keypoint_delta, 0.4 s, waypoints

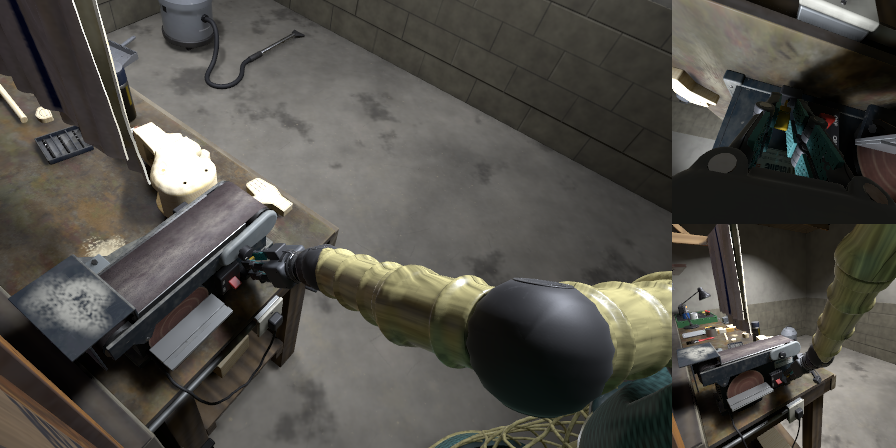R -53 866 533, -58 71 41, -59 -2 -81, 19. Camera 1839, 11 79 61, 99 -14 0

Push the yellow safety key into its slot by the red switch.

R493504499489499485511500516
